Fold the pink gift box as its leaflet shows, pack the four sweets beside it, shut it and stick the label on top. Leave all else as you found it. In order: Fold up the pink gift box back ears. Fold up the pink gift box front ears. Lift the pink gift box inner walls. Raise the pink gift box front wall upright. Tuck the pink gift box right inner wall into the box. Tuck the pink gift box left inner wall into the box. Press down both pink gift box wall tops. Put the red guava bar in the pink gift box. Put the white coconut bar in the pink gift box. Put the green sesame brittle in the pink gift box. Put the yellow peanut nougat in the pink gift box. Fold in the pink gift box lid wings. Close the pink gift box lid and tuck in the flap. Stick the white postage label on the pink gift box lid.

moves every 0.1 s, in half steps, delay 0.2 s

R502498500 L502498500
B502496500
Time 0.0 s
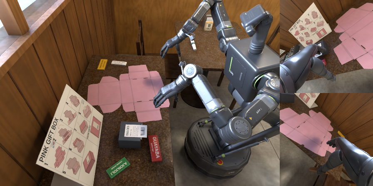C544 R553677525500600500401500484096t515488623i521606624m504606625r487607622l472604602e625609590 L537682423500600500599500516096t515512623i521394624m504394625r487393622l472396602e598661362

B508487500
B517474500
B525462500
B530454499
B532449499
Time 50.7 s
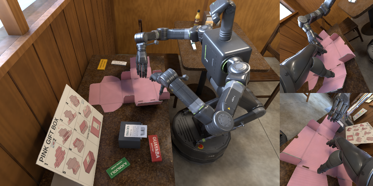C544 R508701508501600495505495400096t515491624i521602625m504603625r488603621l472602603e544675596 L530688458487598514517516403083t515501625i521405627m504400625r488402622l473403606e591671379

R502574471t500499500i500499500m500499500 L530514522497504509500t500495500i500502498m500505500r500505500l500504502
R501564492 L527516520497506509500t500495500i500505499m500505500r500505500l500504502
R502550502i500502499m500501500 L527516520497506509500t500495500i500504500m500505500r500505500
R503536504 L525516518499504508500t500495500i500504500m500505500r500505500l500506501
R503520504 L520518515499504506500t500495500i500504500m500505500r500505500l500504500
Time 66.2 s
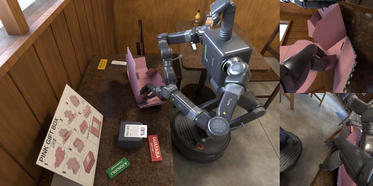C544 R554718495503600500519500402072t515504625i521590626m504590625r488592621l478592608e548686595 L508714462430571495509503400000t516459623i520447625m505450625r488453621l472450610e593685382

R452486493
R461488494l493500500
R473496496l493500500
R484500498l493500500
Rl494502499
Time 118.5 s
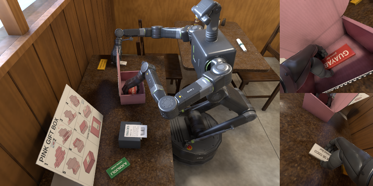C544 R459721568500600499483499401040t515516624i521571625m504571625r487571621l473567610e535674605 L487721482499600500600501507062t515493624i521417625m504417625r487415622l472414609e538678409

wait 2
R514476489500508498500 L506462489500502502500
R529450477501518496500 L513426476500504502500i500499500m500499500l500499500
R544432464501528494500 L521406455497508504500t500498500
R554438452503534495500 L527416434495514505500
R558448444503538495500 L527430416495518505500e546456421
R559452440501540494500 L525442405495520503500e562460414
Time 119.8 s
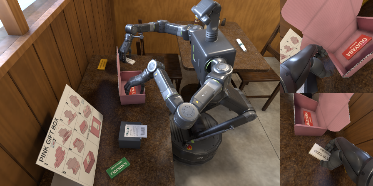C544 R478702548506600501442504419040t515517624i521571625m504572625r487571621l473567610e545668618 L494695453492600494599507487061t516491624i521416625m504416625r487415622l472413609e556664382

R542470412500540500500 L491482388493520503500
R533474407500540502500e446488444 L485488389493520503500
R525478403502540502500e437486428 L481490388493522505500t499500500
R518484398501540504500e430488409 L477496389491522504500
R511490394501540504500e430492392 L477498391491520502500
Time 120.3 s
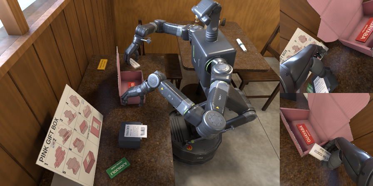C544 R489694527506600498417504444040t515517624i521572625m504572625r487572621l473567610e538665611 L492690425488599490594508468061t516491624i521415625m504415625r487415622l472412609e577660369

R499496392501538504500e435492377 L474502395491520502500
R491500388503538507500t499519496i500490498m501494498e443492364 L470504394493522503500t500501500i500499500m500499500r500499500
R486506393503536507500e457492367 L470512396491522502500
R483508409501530506500 L471516398491520504500
R488504447501518504500 L475522399489520504500
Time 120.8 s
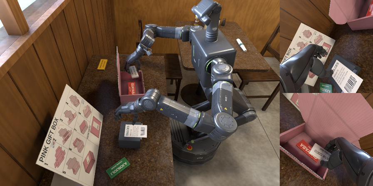C544 R489692499501600499403501476040t515517624i521572625m504572625r487572621l473567610e521663582 L485690396483598487586508450062t515492624i521415625m504415625r487414622l472412609e585659366

L477528400489522504500l500499500
L482536405489522504500
L490544406487522504500
L500554408487522504500
L508558420489520504500
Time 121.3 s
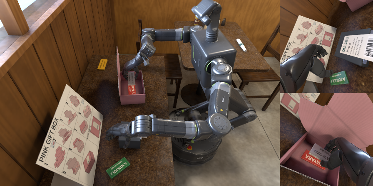C544 R487694486498600500400498491040t514517624i521571625m504572625r487572621l473567610e517662567 L477697369478596483575506434063t515492624i521414625m504414625r487414622l472411609e580662368

R502498500 L508538451491512502500
L503512482
hold
hold
hold
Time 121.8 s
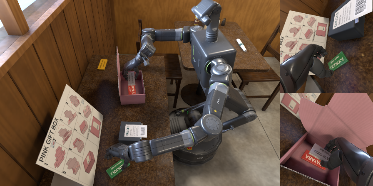C544 R487694486498600500400498490040t514517624i521571625m504572625r487572621l473567610e517662567 L477709352473594480565502424063t515492624i521414625m504414625r487414622l472411609e575666371

hold
hold
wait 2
R501496504 L501494506
Le500494500
Rt501519497r501498500
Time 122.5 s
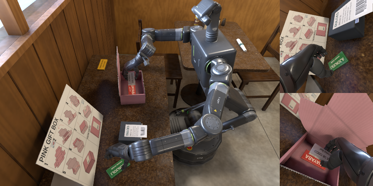C544 R487694486498600500400498490040t514517624i521571625m504572625r487572621l473567610e517662567 L477708352473594479565502424063t515492624i521414625m504414625r487414622l472411609e575666371

hold
hold
R502534502 L504528503505500495500
R502570502 L505556503510502490500
R501590504500502500500 L505566505511502486500
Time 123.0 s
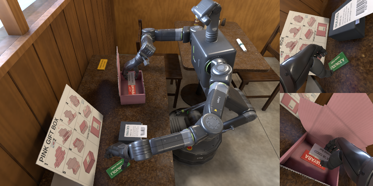C544 R486694486498600500400498490040t515517624i521571625m504572625r488572622l473567610e517662567 L477708353473594479565502424063t515492624i521414625m504414625r487414622l472411609e575665371

R499584504e509542506 L503550505508502489500
R501570504e507532504 L505526505505500493500
R502552502e506524501 L505506503
R502528500 L504498503500500500500
hold
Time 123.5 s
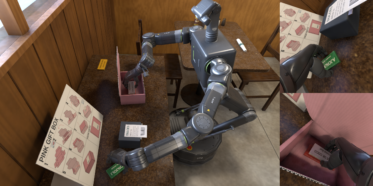C544 R486715487498600500400498491040t515517625i521571625m504572625r488572622l473567610e519672568 L478721354482597487565502424063t514492624i521414625m504414625r487414622l472411609e568669375

hold
R502500502t501515498i500493499m500496499r500498500 Lt501496500i500503500m500503500r501503500l500503500
Rt500505500i500498500m500499500r500499500 Lt501491500i500509500m500508500r501508500l500509500
Rt500499500i500501500m500501500r500501500l500501500 Lt501487500i500513500m500512500r500512500l500512500
Rt500499500i500501500m500501500r500502500l500502500 Lt500498500i500501500m500501500r500505500l500505500
Rt500498500i500502500m500502500r500502500l500503500 Lt501493500i500502500m500499500r500504500l500503500
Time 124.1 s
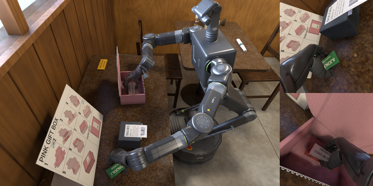C544 R486717487498600500400498491041t515516625i522572626m504572625r488572622l473567610e519674568 L478721354482597487565502424059t515490624i521417625m504417625r488417622l472415609e568669375

Rt500498500i500502500m500502500r500503500l500503500 Lt501486498i500505499m500501499r500502500l500502500
Rt500495500i500507500m500506500r500507500l500507500 Lt501482497i500509499m500505499
Ri500507500m500507500r500507500l500512500
Rt500499500 Lt501485498i500511499m500506500r500502500l500502500
Rl500508499
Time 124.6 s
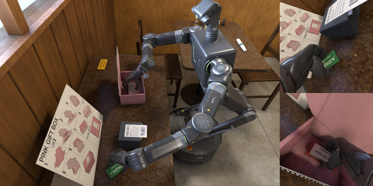C544 R486718487498600500400498491048t515513625i522576626m504576626r488576622l473571610e519674568 L478721354482597487565502424046t515482624i520421625m504421625r488425622l472423609e568669375

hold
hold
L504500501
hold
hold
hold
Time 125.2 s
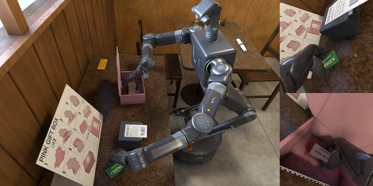C544 R486718487498600500400498491054t515512625i522581626m504581626r488581622l473584609e519674568 L478721354481597487565502424045t515482624i521422625m504422625r488427622l473425609e568669375

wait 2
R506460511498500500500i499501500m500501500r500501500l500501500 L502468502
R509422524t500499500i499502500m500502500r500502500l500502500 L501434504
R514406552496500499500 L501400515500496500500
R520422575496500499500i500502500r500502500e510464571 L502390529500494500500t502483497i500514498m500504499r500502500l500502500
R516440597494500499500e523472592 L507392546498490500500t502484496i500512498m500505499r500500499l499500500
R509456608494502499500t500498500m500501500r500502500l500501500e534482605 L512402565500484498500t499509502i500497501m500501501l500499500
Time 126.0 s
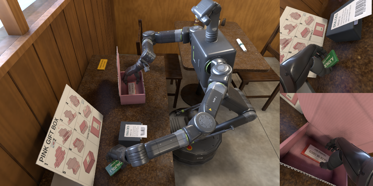C544 R488705491498600498400498491056t515511625i521582626m504583626r488583622l473586609e519669574 L478710354482598487565502424041t515479624i521423625m504425625r488427622l473425609e569665373

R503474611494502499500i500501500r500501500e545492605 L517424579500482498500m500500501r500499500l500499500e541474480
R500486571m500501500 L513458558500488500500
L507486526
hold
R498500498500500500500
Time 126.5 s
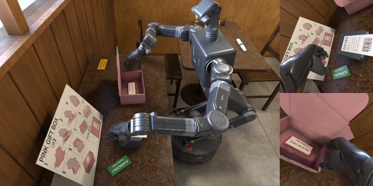C544 R490695516498600494400498492059t514509625i521584626m504584625r488585622l473587609e528665597 L481689369484597484574501432034t515477624i521428625m504428625r488427622l472425609e578658369

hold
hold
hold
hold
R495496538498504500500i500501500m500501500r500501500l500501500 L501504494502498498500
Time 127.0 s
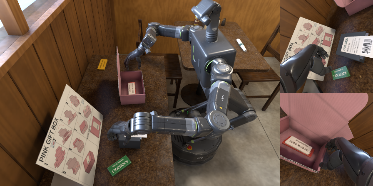C544 R490695515498600494400498492060t515509625i521584626m504584625r488585622l473587609e528665598 L481689369484598484574501433035t515478624i521428625m504428625r488427622l472425609e578658368

R487496577494506501500t500499500m500502500l500500501 L501510486505498497500t500502500i500498500m500498500r500498500l500498500
R474496599492508500500 L499512484507498495500t500506500i500494500m500494500r500494500l500495500
R462496599494508501500t500498500i500502500r500502500l500501500 L500512482507498495500t500502500i500498500m500498500r500498500l500499500
R442500588496506499500m500501500 L500514480507496493500t500506500i500494500m500494500r500495500l500495500
R426502573m500501500l500502500e525492527 L498516477505496495500t500502500i500498500m500499500r500499500l500498500
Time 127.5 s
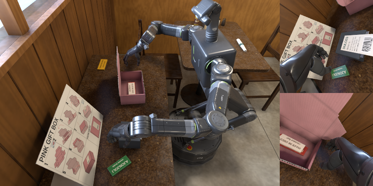C544 R487695527498600490400497496061t514509625i521585626m504585625r487585622l473588609e535665608 L480691367486598487575502433039t515480625i521426625m504426625r488425622l472423609e577659369

R413504560 L498514479505498495500t500507500i500493500m500493500r500493500l500493500
R408506551502500500500t501499500i500501500m500501500r500501500l500501500 L500514480505498495500t501502500i500499500m500499500r500498500l500499500
R406512545504500499500m500501500 L500516482507498495500t501507500i500494500m500494500r500494500l500495500
R404516540504500499500t500498500m500501500r500501500l500501500 L500520482507496495500t500502500i500499500m500499500r500499500l500499500
R405518538506500501500m500501500 L500526482505496495500t500507500i500493500m500493500r500493500l500493499
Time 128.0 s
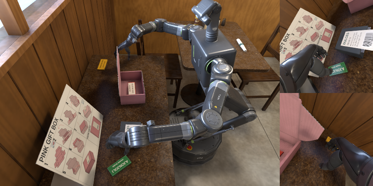C544 R467696546499599489400499498064t515507625i521587626m504586625r487587622l473590609e540664614 L480696361492599493576502435053t515487625i521419625m504419625r487419622l472417609e572660371

R405522538506502501500i500501500m500501500r500501500 L500536482505498495500t500502500i500498500m500498500r500498500l500498500
R405526536508506502500e461498450 L500552488t500506500i500494500m500494500r500494500l500495499
R406530534508508502500i500501500m500501500r500501500l500501500 L501562496502498498500
R408530531509508504500 L502542500
R415530526509510504500
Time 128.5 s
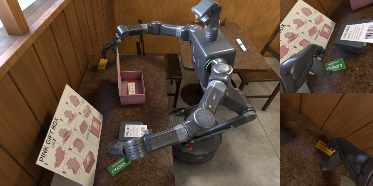C544 R442702557500600494400500500067t515506625i521588626m504588625r487588622l473590609e532665604 L479705357496600498578502437063t515492625i521414625m504414625r487413622l472411609e566662375

R448518514507508504500l500501500 Ll500499500
R483506505 L504496501
hold
L504496503
hold
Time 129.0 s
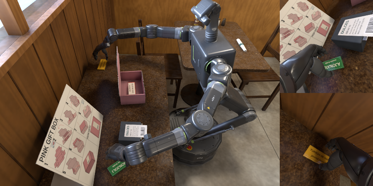C544 R425708562499600500400499506068t515505625i521588626m504588625r487589622l473591609e524665590 L479711356496600499578502438070t515496625i521411625m504411625r487410622l472408608e566665375

hold
hold
hold
L504522503
L504546503498502500500
L504552501
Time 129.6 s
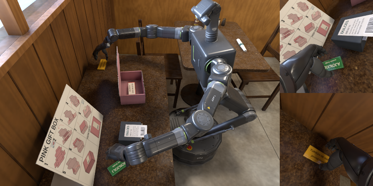C544 R425708562499600500400499506068t515505625i521588626m504588625r487589622l473590609e524665590 L480711356496600499578502438070t515496625i521411625m504411625r487410622l472408608e566665375

L502540500
L502520502
hold
hold
Lt501498500i500503500m500503500r500502500l500505501
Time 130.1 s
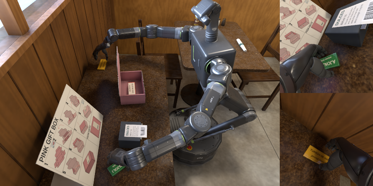C544 R425708562499600500400499506068t515505625i521588626m504588625r487589622l473590609e524665590 L480721356497600498578501437071t515496625i521411625m504411625r487410622l472409608e565669376

Lt501492500i500508500m500508500r500508500l500510501
Lt500489500i500512500m500512500r500511500l500513500
Lt500488500i500512500m500512500r500512500l500511500
Lt500488500i500510500m500505500r500510500l500504500
Lt501489500i500505500m500505500r500505500l500503500
Lt501498500i500501500m500501500r500501499l500503500
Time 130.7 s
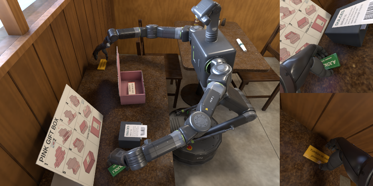C544 R425708562499600500400499506068t515505625i521588626m504588625r487589622l473590609e524665590 L480721356497600498578501437054t514491624i521422625m504422626r487420622l473422609e565669376

Lt501492499i500503499m500503499r500502499
Lt501485498i500506499m500504499r500503499
Lt501483498i500507499r500502500
Lt501480498i500509499m500507499l500502500
Lr500502500l500504500
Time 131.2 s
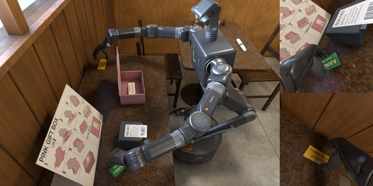C544 R425708562499600500400499506068t515505625i521588626m504588625r487589622l473590609e524665590 L480721356497600498578501437047t515488624i521427625m504425625r487424621l473426609e565669376

Lt501481497i500510498m501508498l500504500
hold
Lr501502500
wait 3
L504486503
L504466503
L503438505
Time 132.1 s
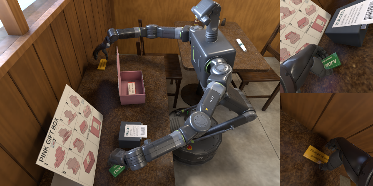C544 R425708562499600500400499506068t515505625i521588626m504588625r487589622l473590609e524665590 L480721356497600498578501437046t515487624i521428625m504426625r488425622l473430609e565669376

L504418509e508466491
L508402524498496498500e519460485
L514396542499490496500e531458478
L520406565499484494500
L524424584499482496500
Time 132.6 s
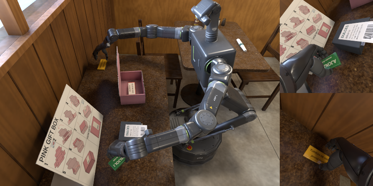C544 R425708562499600500400499506068t515505625i521588626m504588625r487589622l473590609e524665590 L481703359498600497579500439045t515487624i521428625m504426625r488425622l473430609e569663373

L527448601499480496500
L529466612501480496500
L528478618501480496500
L526486617500482498500
L523492619502482498500
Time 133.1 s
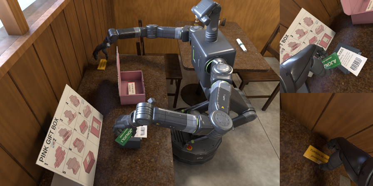C544 R425708562499600500400499506068t515505625i521588626m504588625r487589622l473590609e524665590 L487689383502600496588496453045t515487624i521428625m504426625r488425622l473430609e581657368

L521498620502482498500
L517500620502482500500e474496509
L514502617502484500500e463494513
L511502618502484500500
L509506620502484500500
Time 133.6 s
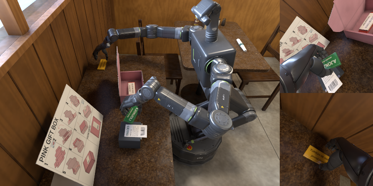C544 R425708562499600500400499506068t515505625i521588626m504588625r487589622l473590609e524665590 L493688413503600497595496468045t515487624i521428625m504426625r488425622l473430609e580657368

L505504619502484502500
L503506619500486502500
L499508620500486502500t499480497r500502500
L495508619500484502500e409498568
L491508617500484502500e411496578
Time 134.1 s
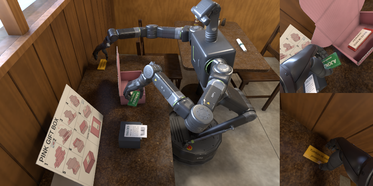C544 R425708562499600500400499506068t515505625i521588626m504588625r487589622l473590609e524666590 L494690444502600498598497481045t515487624i521428625m504426625r488425622l473430609e564657375

L489508618499486504500e413498589
L485508615499486504500e417502598
L481506615499484504500e424500605
L479506608499484504500e434498607
L479506596499488506500e450498600
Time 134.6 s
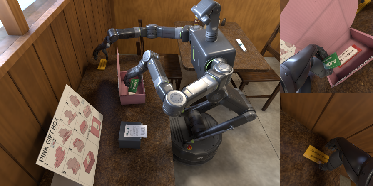C544 R425709562499600500400499506068t515505625i521588626m504588625r487589622l473590609e524665590 L490693474501600497600499494045t514487624i521428625m504426625r488425622l473430609e542657397

L489504557499494504500
L498498520500498502500t501481497
hold
hold
hold
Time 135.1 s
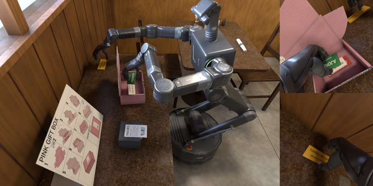C544 R425708563499600500400499506068t515505625i521588626m504588625r487589622l473590609e524665590 L487694491498600496600502502045t515487624i521428625m504426625r488426622l473430609e531657416

hold
hold
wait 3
L501498496
L501500494
hold
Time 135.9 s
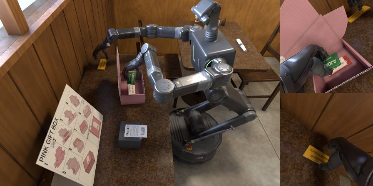C544 R425708562499600500400499506068t515505625i521588626m504588625r487589622l473590609e524665590 L487694491498600496600502502045t515487624i521428625m504426625r488426622l473430609e531657416

L503498496
hold
hold
R500528498 L502528498
R500556500500502502500 L500560498500498500500
R500568500 L501578496
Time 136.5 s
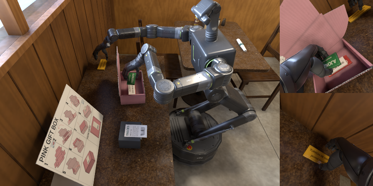C544 R425709562498600500400499506068t515505625i521588626m504588625r487589622l473590609e524665590 L487695490498600496600502502045t515487624i521428625m504426625r488426622l473430609e531657415

R500550498500502500500 L501568496
R503528496 L503558496e505528497
L502542498
L502522498
Rt501499500
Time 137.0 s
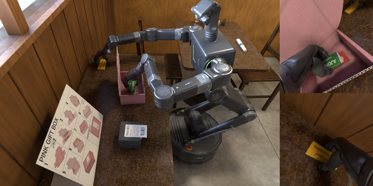C544 R425721562499600500400499507068t514505625i521588626m504588625r487589622l473590609e524671588 L487712490499600496600501503045t515487624i521428625m504426625r488426622l473430609e532666415

L502500498
Rt501501500i500499500m500497500r500498500l499498500 Lt501485499i500507499m500505499
Rt501507500i500493500m500492500r500492500l499493500 Lt500495500i500502500m500502500r500501500
Rt501511500i500490500m500488500r500488500l500490500 Lt500501500i500499500m500499500r500499500l500499500
Ri500490500m500489500r500489500l500492499 Lt500501500i500499500m500499500r500498500l500498500
R502502500t501511500i500496500m500495500r500495500l500498499 Lt500502500i500498500m500498500r500498500l500497500
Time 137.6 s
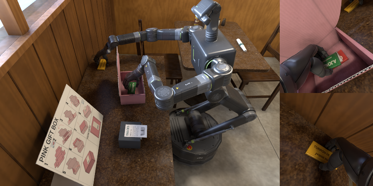C544 R425721562499600500400499507065t514506625i521586626m504585625r487586622l473586610e524671588 L487714490498600496600502503046t515488624i521427625m504426626r488426622l473430609e533668415

Rt501500500m500500499r500496500l500497500 Lt500502500i500498500m500498500r500497500l500497500
Rt501506499i500497499m500499499r500496500l500496500 Lt500505500i500493500m500493500r500493500l500493500
Rt501513499i500494499m500497499r500498499 Lt500503500i500491500m500493500r500491500l500487500
Rt501518498i500492498m500496499r500497499 Lt500501500r500494500l500490500
Ri500494499 Lt500498500
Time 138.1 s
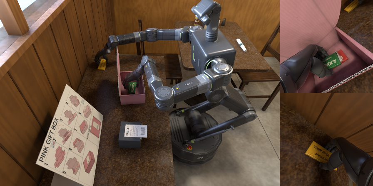C544 R425721562499600500400499507054t515509624i521577626m504577625r487576622l473577609e524671588 L487715489499600496600502503053t515491624i521424626m504422626r488421622l473426609e533668415

Rt501520498i500491499m500494499l500497500 Ll500497500
L500498500t500498500
hold
Rt501520498
hold
